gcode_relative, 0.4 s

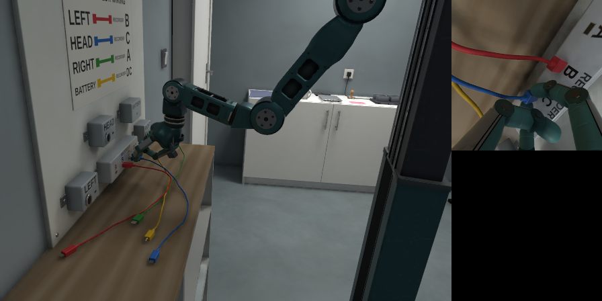R 628 47 60, 68 15 -71, 70 16 70, 25, tips 0 30 106, 13 8 149, -15 9 150. Base. Camera 128 901 455, 25 -91 -35, -96 -28 6

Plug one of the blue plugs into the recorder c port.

G91 G1 X5.1 Y0.8 Z-0.5 A0.0 B0.0 C0.0 S10.6
